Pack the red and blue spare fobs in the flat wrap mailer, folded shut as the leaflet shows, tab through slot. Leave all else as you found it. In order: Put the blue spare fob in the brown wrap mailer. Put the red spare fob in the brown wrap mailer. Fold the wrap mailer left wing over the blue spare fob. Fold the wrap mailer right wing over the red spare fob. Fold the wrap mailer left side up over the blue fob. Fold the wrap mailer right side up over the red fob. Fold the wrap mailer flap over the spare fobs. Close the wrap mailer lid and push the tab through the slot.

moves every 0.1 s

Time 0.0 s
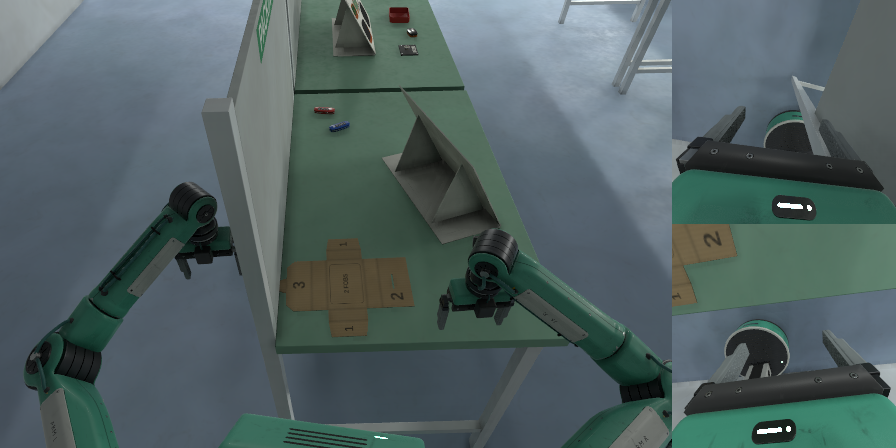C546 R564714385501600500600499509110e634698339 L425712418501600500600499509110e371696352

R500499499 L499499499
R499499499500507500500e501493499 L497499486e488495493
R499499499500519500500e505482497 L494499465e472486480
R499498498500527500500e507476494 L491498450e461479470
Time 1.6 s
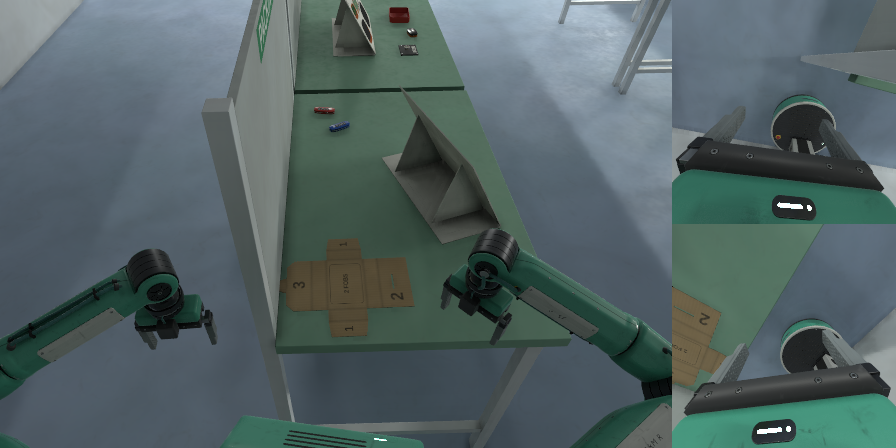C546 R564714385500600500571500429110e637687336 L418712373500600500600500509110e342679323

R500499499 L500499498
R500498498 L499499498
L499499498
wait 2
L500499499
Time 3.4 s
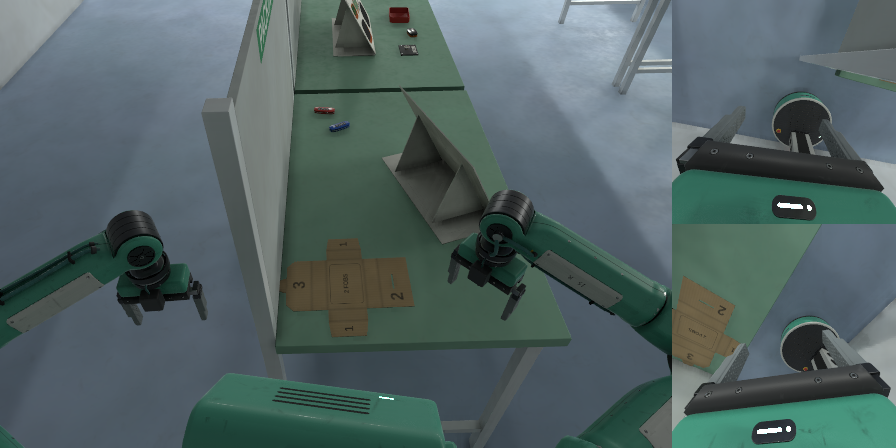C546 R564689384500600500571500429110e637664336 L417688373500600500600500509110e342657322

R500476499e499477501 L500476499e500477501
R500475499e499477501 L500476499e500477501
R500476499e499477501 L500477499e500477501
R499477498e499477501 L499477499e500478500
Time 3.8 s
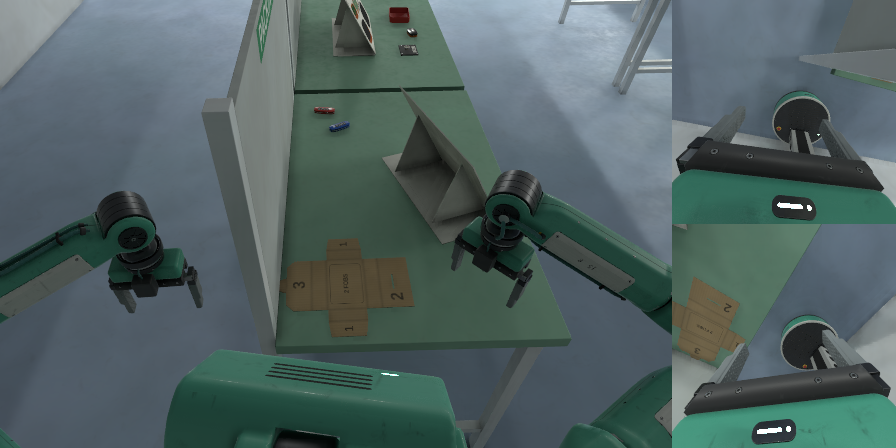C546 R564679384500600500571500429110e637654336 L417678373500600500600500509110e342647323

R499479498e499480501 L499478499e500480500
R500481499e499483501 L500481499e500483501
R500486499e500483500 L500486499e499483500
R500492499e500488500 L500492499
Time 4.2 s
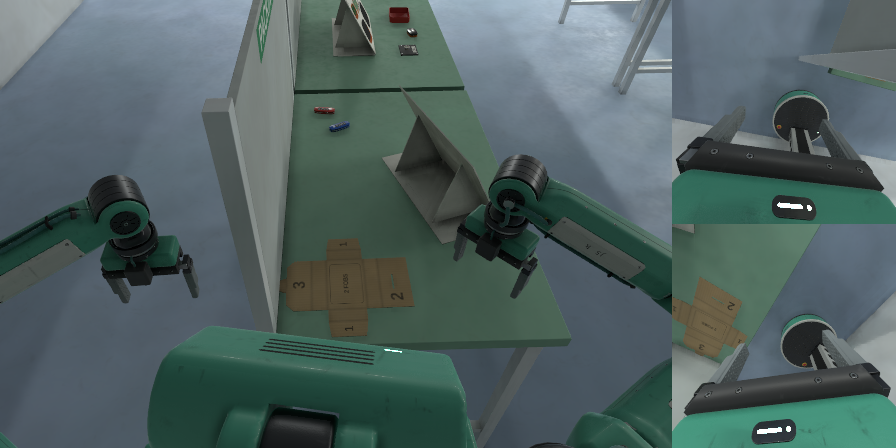C546 R564673384500600500571500429110e637646336 L417671373500600500600500509110e342639322

hold
hold
L500498499
hold
hold
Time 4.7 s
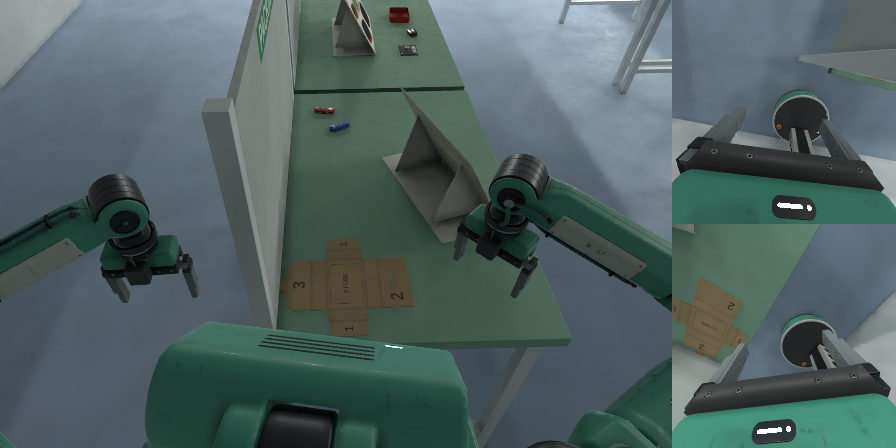C546 R564673384500600500571500429110e637645335 L417671373500600500600500509110e342638322

B500499501
B499496503
B497492505
B496488508
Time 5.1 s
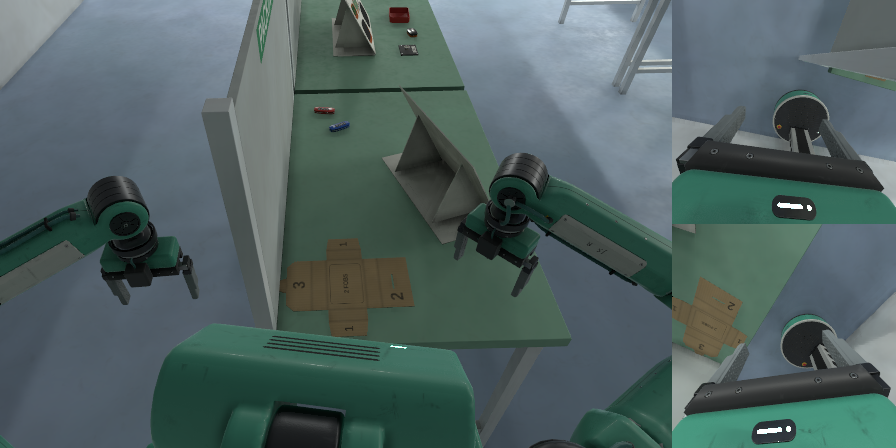C546 R564672385500600500571500430110e638645336 L418671372501600500599499510110e343638321

B495483512
B494479515
B493475517
B492471520
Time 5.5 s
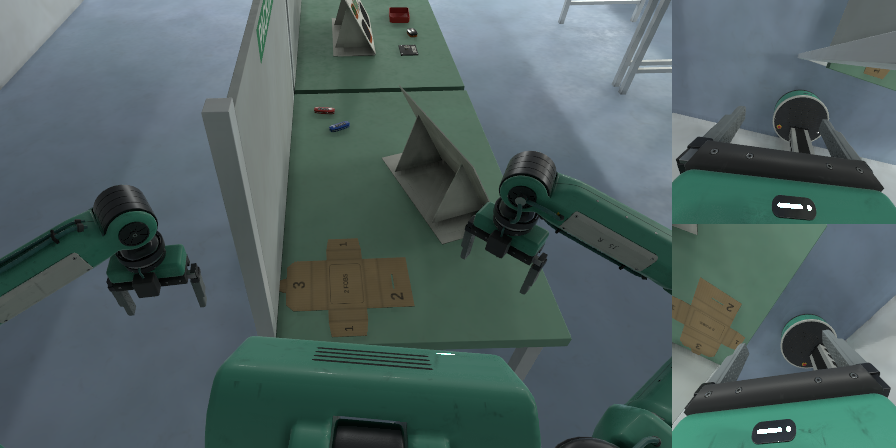C546 R568672386500600500575500433110e644645340 L423671366501600500599499515110e350638313

R501499499 B490467523
B489463526
B489459528
B488455531
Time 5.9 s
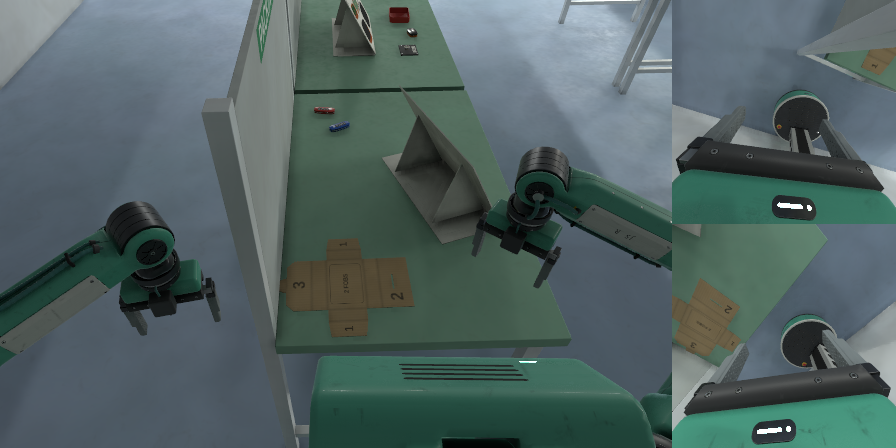C546 R575672388500600500580500439110e653645349 L431671358501600500597499523110e362638299

B487452533
B486448536
B485445538
B484443540
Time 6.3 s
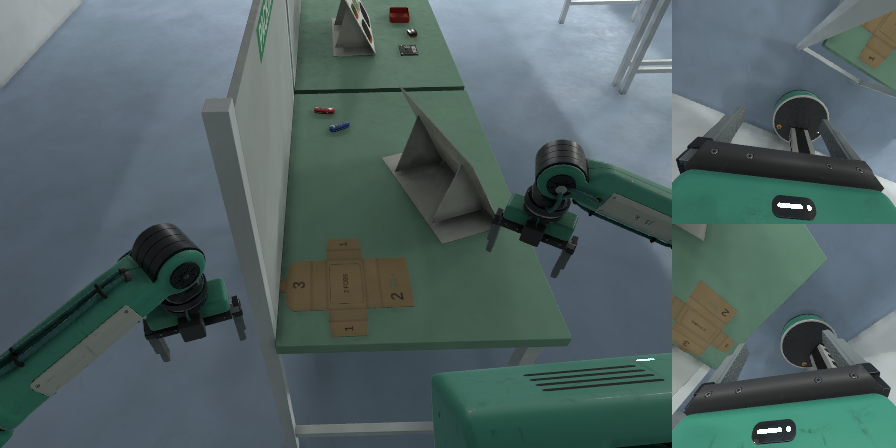C546 R583672393500600500586500448110e665645362 L444671347500600500594499533110e381638282

B484440542
B484437543
B483435544
B482433546
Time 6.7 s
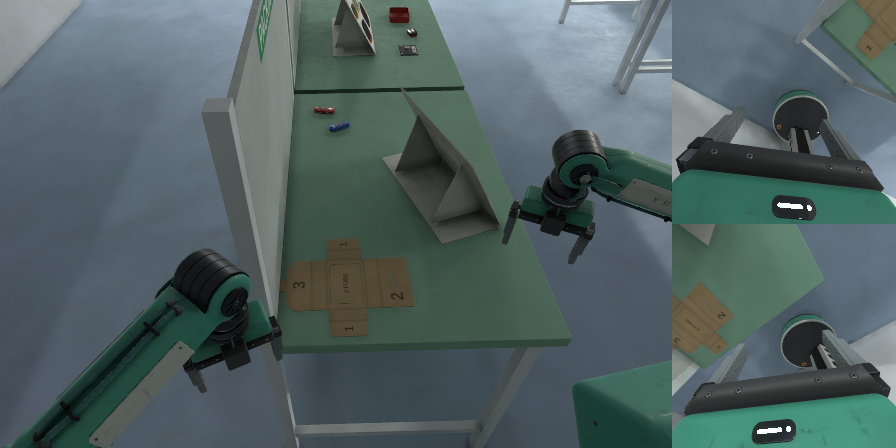C546 R593672400500600500592500460110e678645379 L460671336500600500589499545110e405638264

B482431548
B482429549
B481427550
B481426551
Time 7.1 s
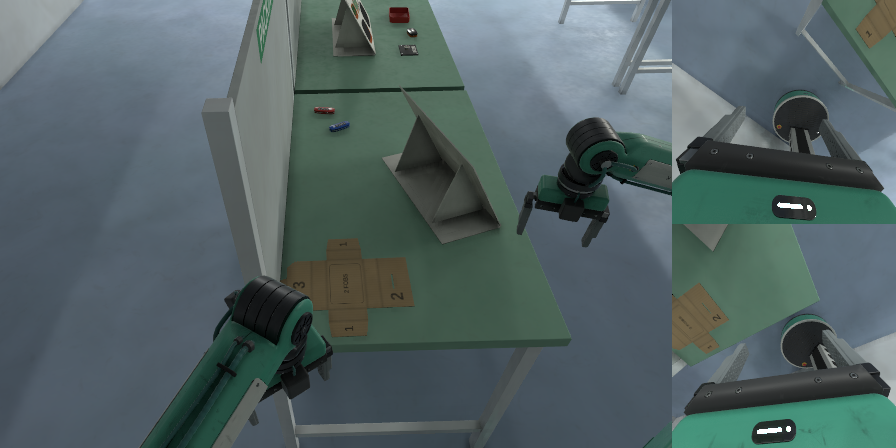C546 R602672409500600500596500474110e689645400 L481671326500600500582499557110e437638247

B481426551
B481426551
B481426552
B481425552
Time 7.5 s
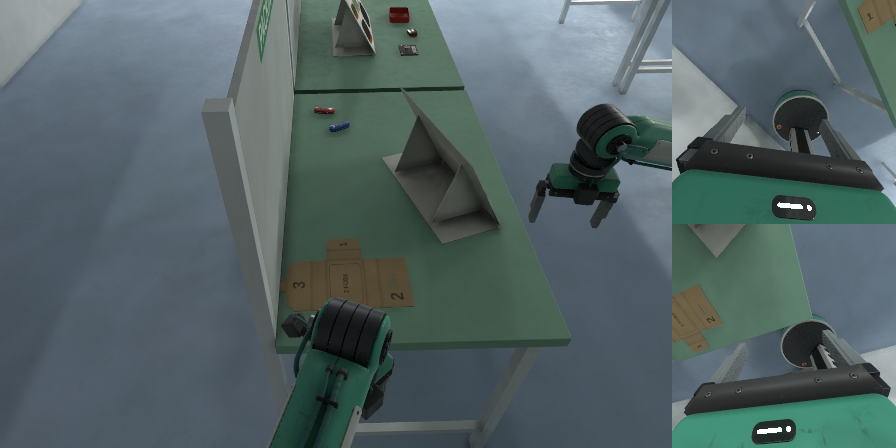C546 R610672419500600500599500489110e698645424 L503671319500600501572499569110e471638234

B481425552
B481425551
B481426551
B481428550
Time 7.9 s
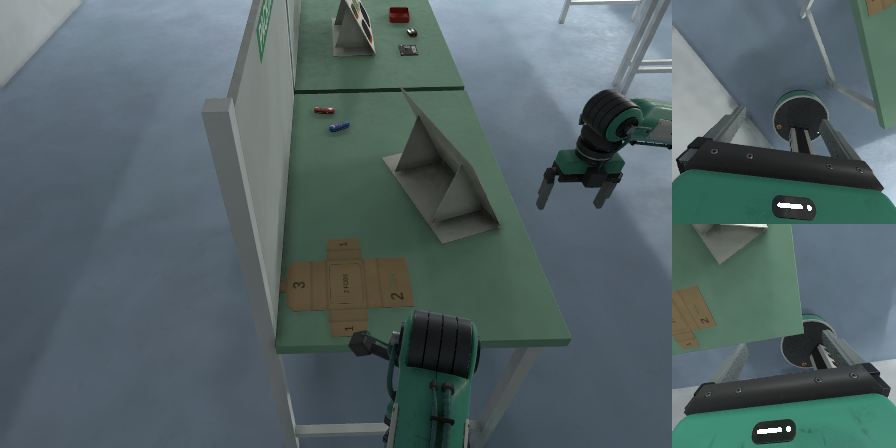C546 R617672431500600500600500504110e703645449 L526671316500600500561500579110e508638227

B481429549
B482429549
B483431548
B483434546
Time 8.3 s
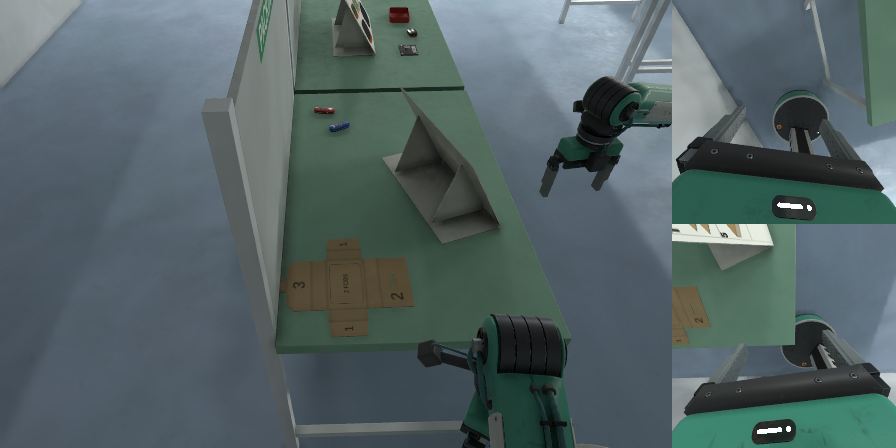C546 R622672443500600500598500518110e703645474 L548671316500600500549500587110e543638225

B483437544
B483438542
B484441540
B485444539
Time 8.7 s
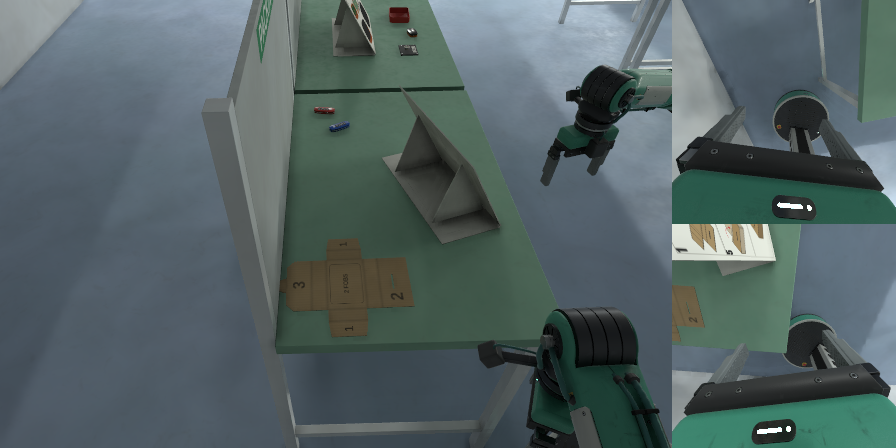C546 R624672454500600500595500530110e702645495 L567671319500600500538500593110e574638228

B486447537
B486450535
B487454532
B488457529
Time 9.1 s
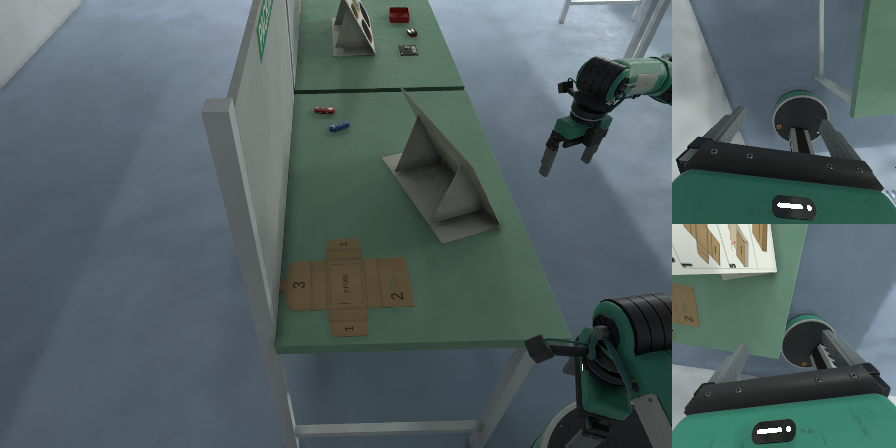C546 R625672463500600500592500540110e698645511 L582671323500600500528500596110e599638233

B489460527
B490464525
B491469522
B492472520
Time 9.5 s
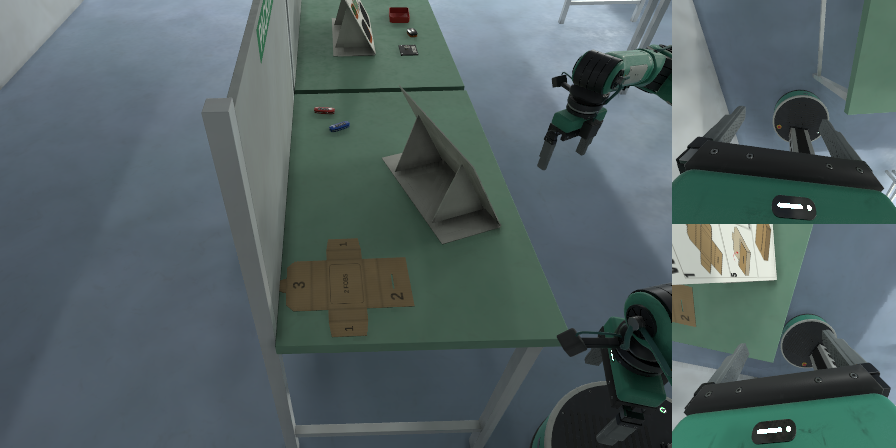C546 R626672470500600500589500546110e695645524 L592671327500600500521500598110e616638239

B494477517
B495481513
B495485510
B496489508
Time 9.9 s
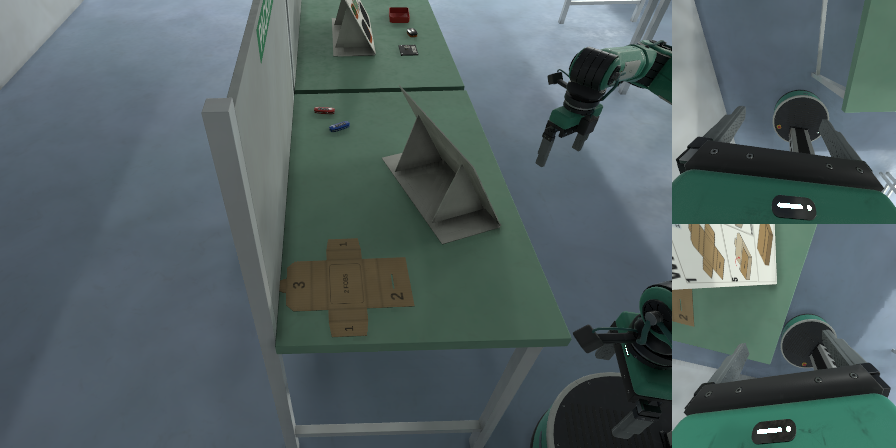C546 R625673473500600500587500549110e692645530 L597671329500600500518500598110e626638242

B498494505
hold
hold
hold
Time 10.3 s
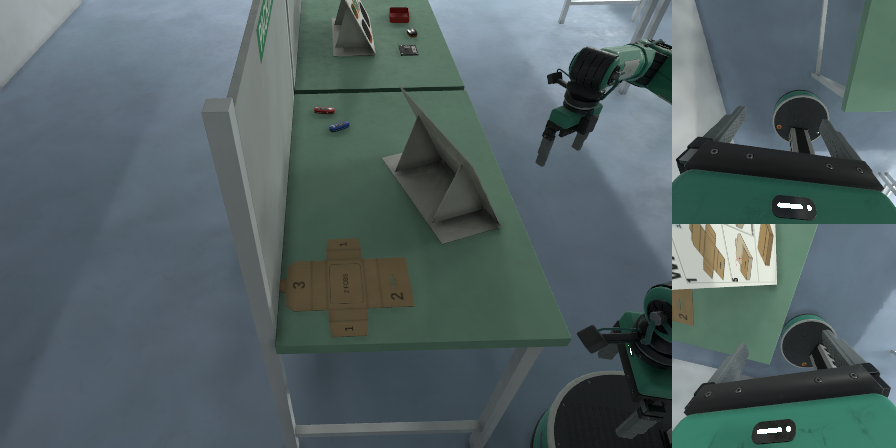C546 R625672473500600500587500550110e692645531 L598671329500600500517500599110e628638243

hold
hold
hold
hold
hold
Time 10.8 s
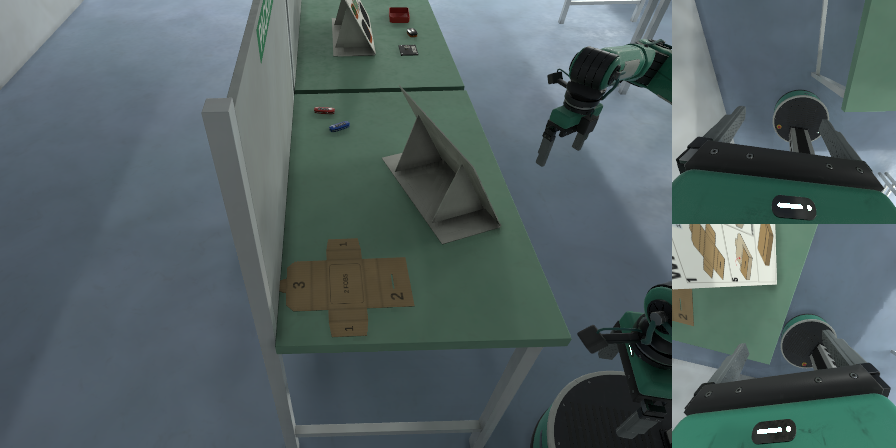C546 R625672473500600500587500550110e692645531 L598671329500600500517500599110e628638243

B501498500
B503495500
B505490500
B508485500
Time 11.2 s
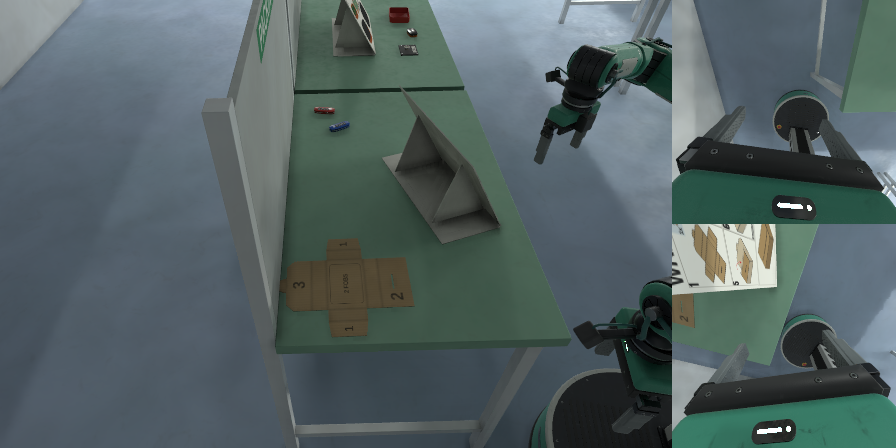C546 R624672475500600500587500550110e691645533 L597671331500600501517499599110e627638245

B510479500
B513474500
B515470501
B518466501
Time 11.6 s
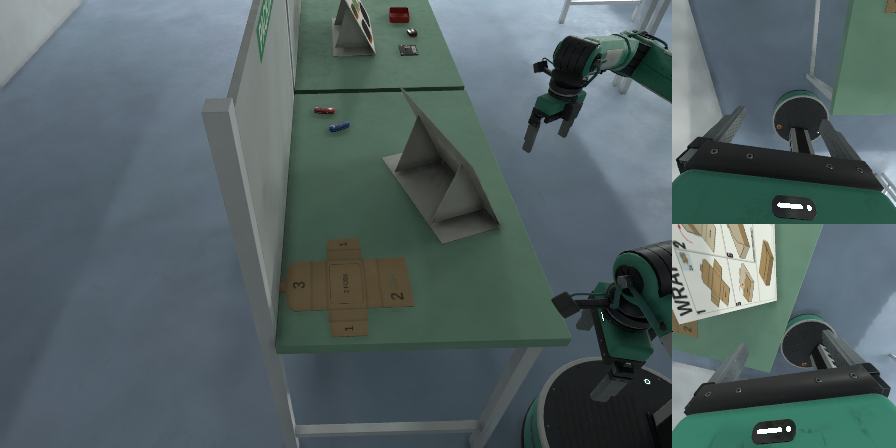C546 R620672488500600500587500550110e687645545 L593671343500600501517499599110e624638256

B519461500
B522457500
B524453500
B525450500
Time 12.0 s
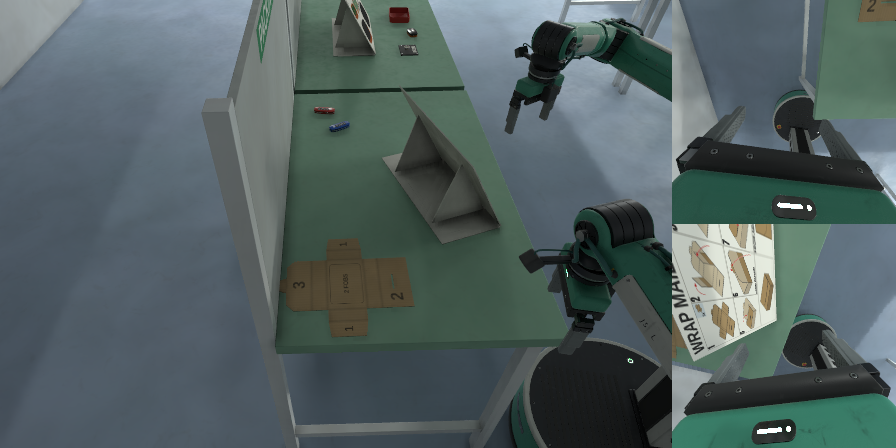C546 R614672508500600500587500550110e681645564 L587671363500600501517499599110e618638275

B527446500
B529443501
B530440501
B531438500
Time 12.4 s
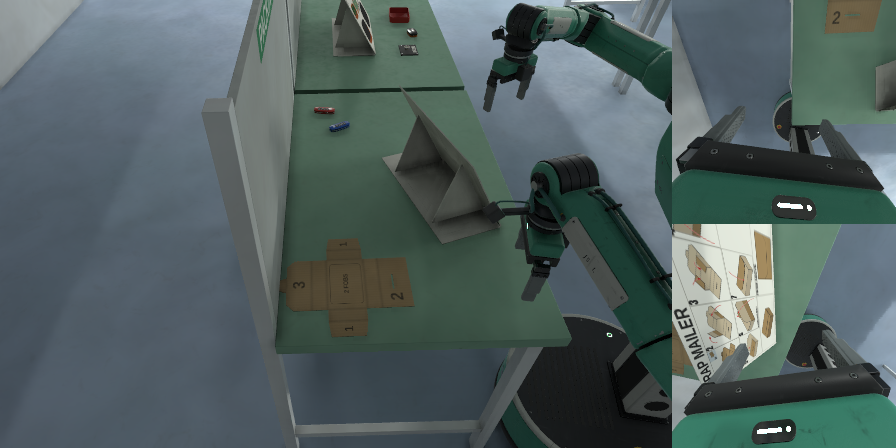C546 R606672534500600500586500550110e673645589 L580671389500600501517499599110e611638300

B533436500
B533435501
B534433501
B534433500
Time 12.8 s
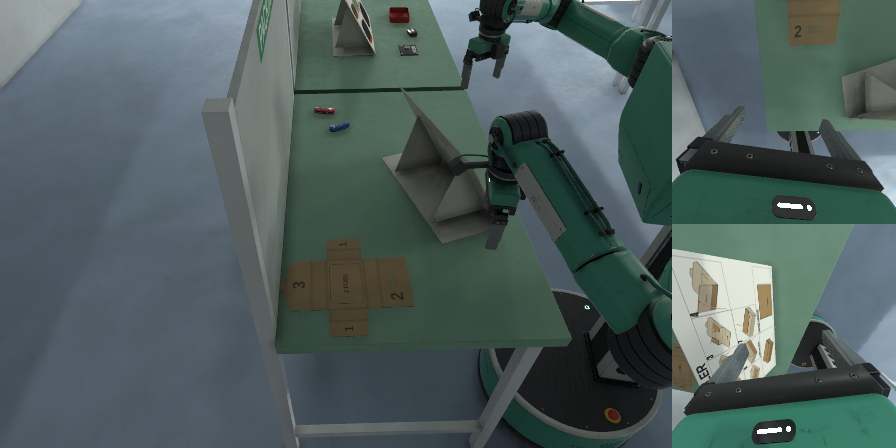C546 R597672564500600500586500550110e664645619 L570671419500600501517500599110e602638330

B534433500
B534433501
B535432501
B534432500
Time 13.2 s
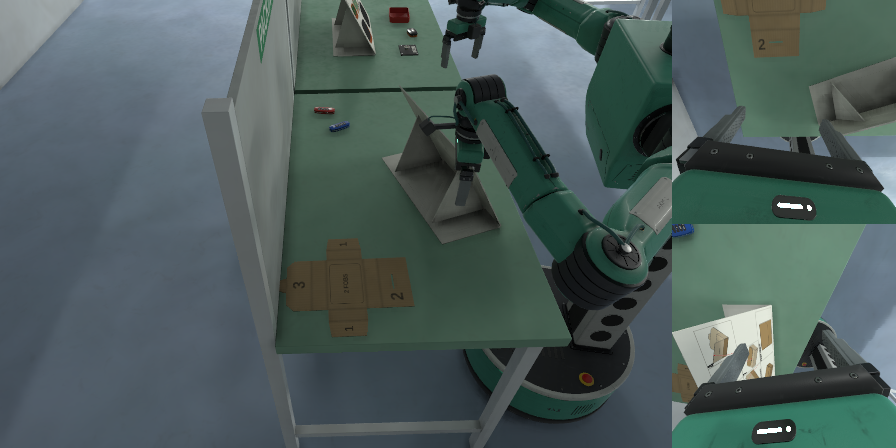C546 R587672594500600500586500550110e654645649 L561671450500600501516499599110e592638360

B533433500
B533436500
B532437501
B531439501
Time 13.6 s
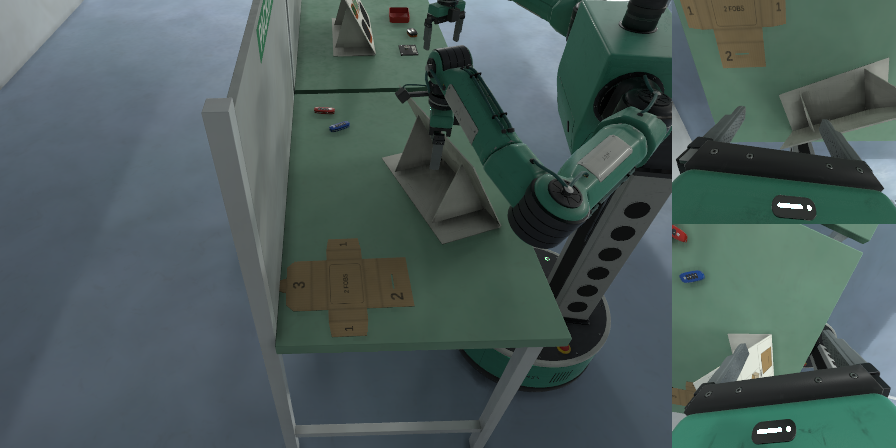C546 R578672624500600500586500551110e645645679 L552671479500600500516500599110e583638390

B529442501
B528445500
B526448500
B525450500
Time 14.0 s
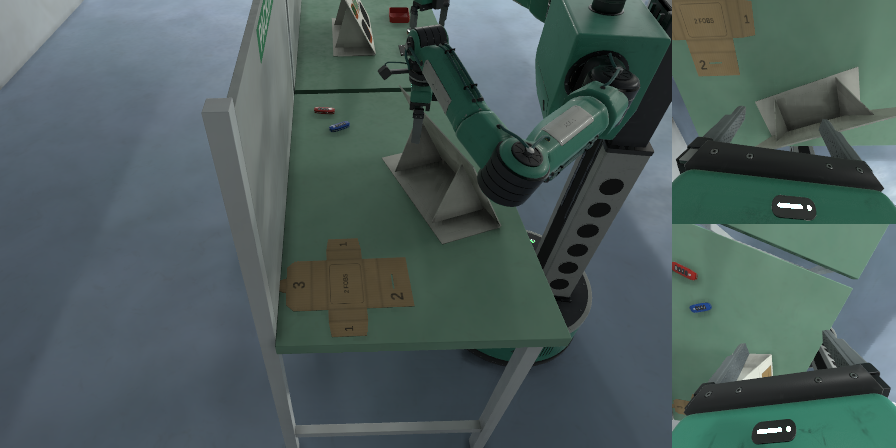C546 R570672648500600500586500551110e637645705 L544671504500600500516500599110e575638415

B523454500
B521459500
B519463500
B517467501
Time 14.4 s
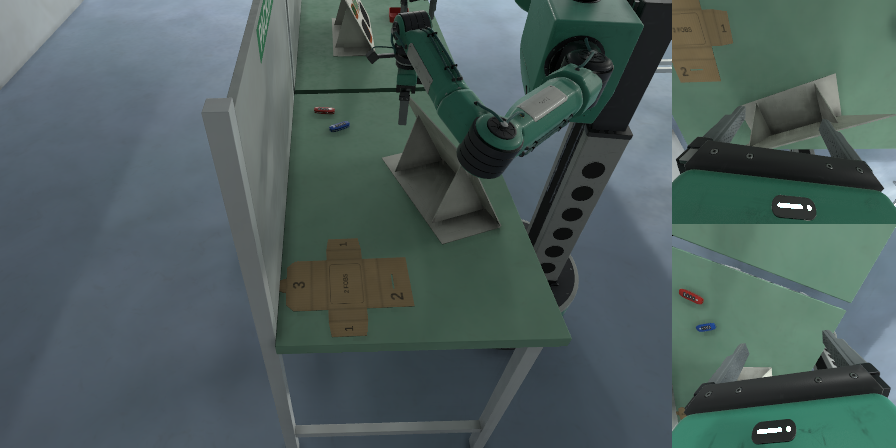C546 R564672667500600500586500551110e631645724 L539671523500600500516500599110e569638435

B514472501
B512477500
B510481500
B507486500
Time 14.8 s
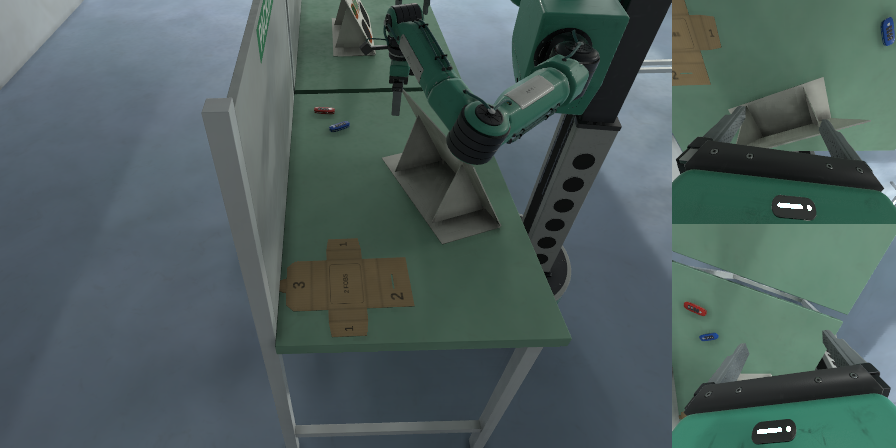C546 R561672677500600500586500551110e627645735 L535671532500600500516500599110e566638446

B504491500
hold
hold
hold
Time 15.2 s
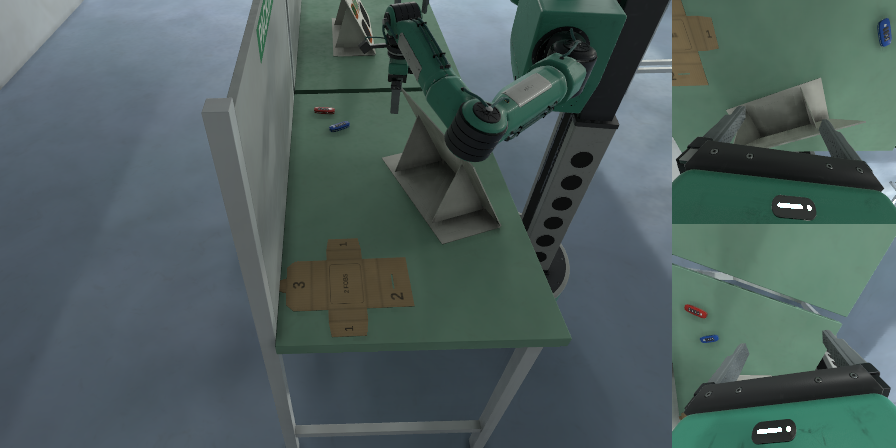C546 R561672678500600500586500551110e627645737 L535671534500600500516500599110e565638448

hold
hold
hold
hold
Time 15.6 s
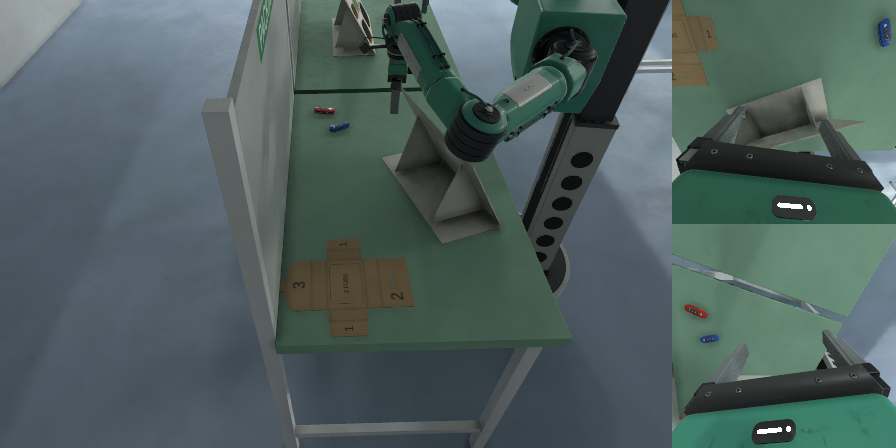C546 R561672678500600500586500551110e626645737 L535671534500600500516500599110e565638448

hold
hold
Le501491500
Le504480498
Le505476498
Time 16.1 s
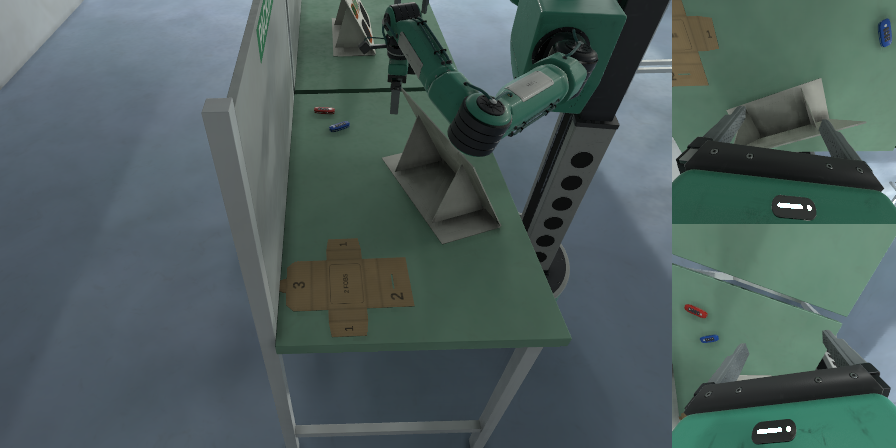C546 R561672678500600500586500551110e626645737 L535671534500600500516500599110e566634448

Le506474498
Le506474499
Le506473501
Le506474501
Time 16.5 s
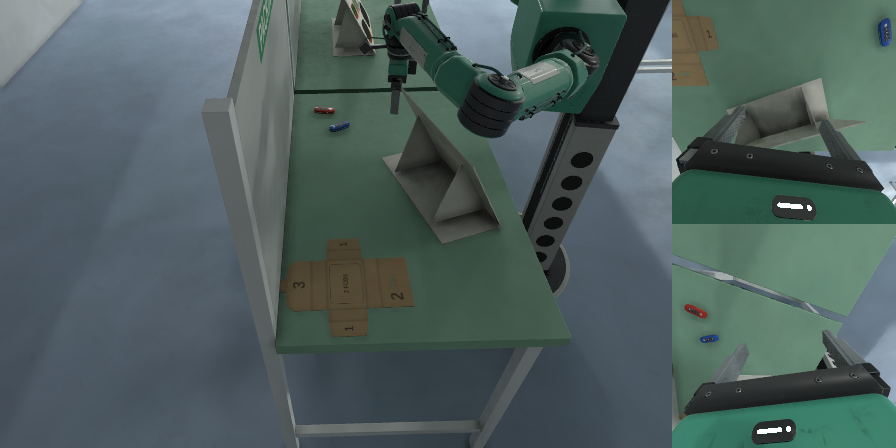C546 R561672678500600500586500551110e626645737 L535671534500600500516500599110e569622447

Le506474503
Le506474504
Le506473505
Le506473506
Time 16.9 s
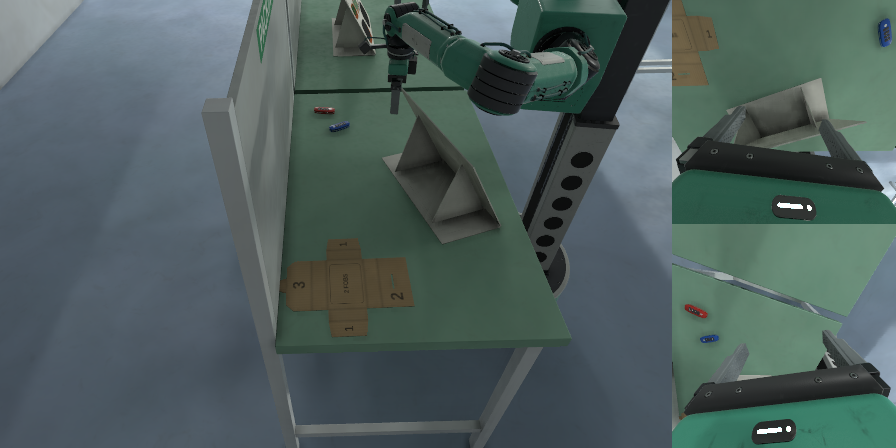C546 R561672678500600500586500551110e626645737 L535671534500600501516499599110e572611448

Le507472508
L501499499e507475508
Le503485506
hold
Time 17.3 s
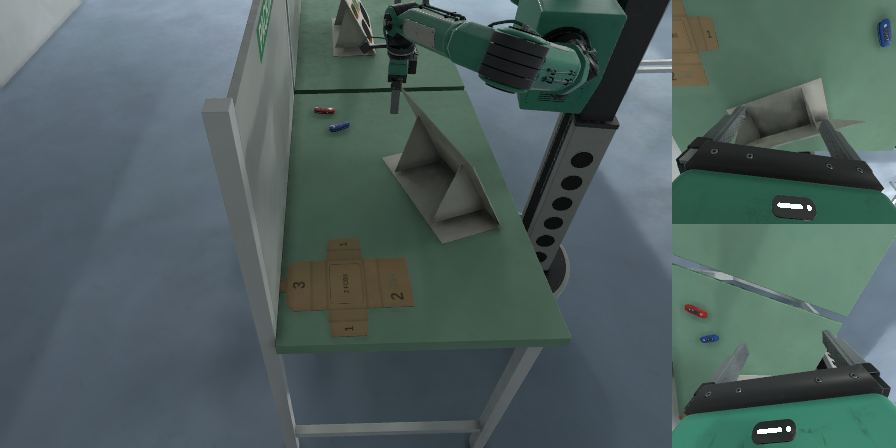C546 R561672678500600500586500551110e626645737 L535671534500600500516500599110e575602451

hold
hold
hold
R482514495500494500460 L492514520500495500460
R463528490500487500460 L482529540500491500460
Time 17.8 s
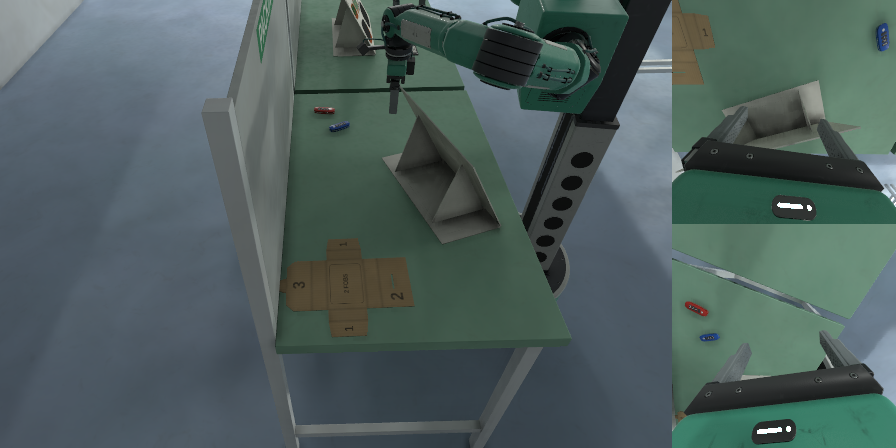C546 R556676677500600500583500556091e624646737 L533675539500600500511499599093e572601454

R452537488500484500460 L476538549500489500460e458497552
R452537488500484500500 L476538550500488501480
R456535487500485501500 L479536549500488501500
R456534486500485501500 L481535548500488501500
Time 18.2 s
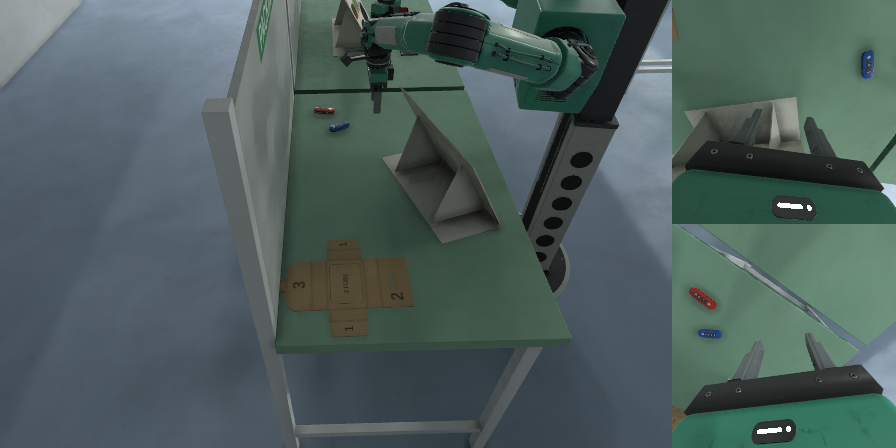C546 R536692672501600500568500573062e609652729 L523691560501600499494501600062e555602476

R456535486501484501500 L480536548501488501500
R454535486501484501500 L478536549501489501500e473519556
R454535487500484501500 L478536549501489501500
R454535487500484501500 L478536549500488501500
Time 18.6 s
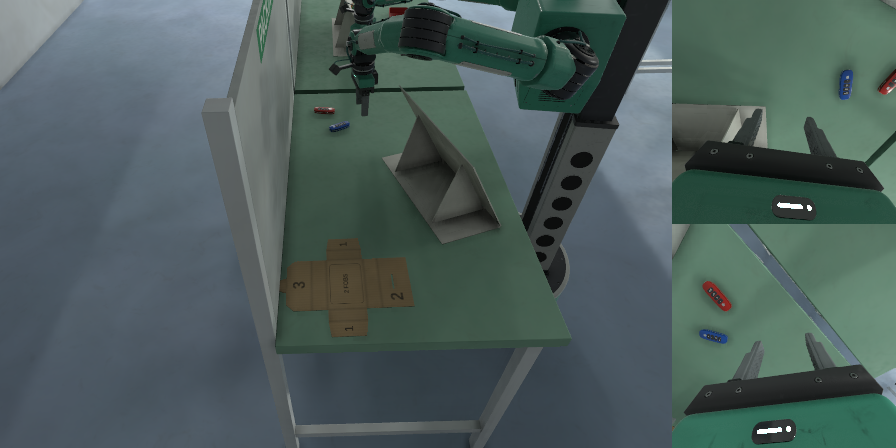C546 R516707667501600500550499587062e595659719 L513707581501600500477500597062e544609499

R455535487500484501500 L478537548500488501500
R455535486500485502500 L478536548501489501500e487534557
R455535486500485502500 L479536548501489502500e492534557
R454534487501484501500 L479535549501488502500e496539556
